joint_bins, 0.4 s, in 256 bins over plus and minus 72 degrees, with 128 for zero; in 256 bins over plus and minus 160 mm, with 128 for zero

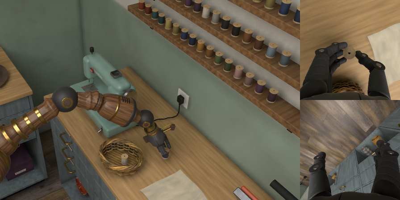R joints 53 0 62 0 -114 -90, 699 -236 843, 0 0 -100, 0 100 0, 126, tips 0 -75 145, 23 74 147, 0 74 147, -23 74 147. L joints -53 142 62 -25 35 -89, 703 605 950, 41 15 -90, 34 -94 0, 27, tips 0 21 144, 23 -15 145, 0 -23 147, -23 -15 145. Torso joints 645. Camera 766 -541 2202, -10 76 -64, 98 17 5

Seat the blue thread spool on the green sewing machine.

128 128 128 128 128 128 255 128 128 128 128 128 128 128 128 128 128 128 128 146 123 129 113 142 136 25 128 130 129 128 126 128 128 126 129 128 127 129 128
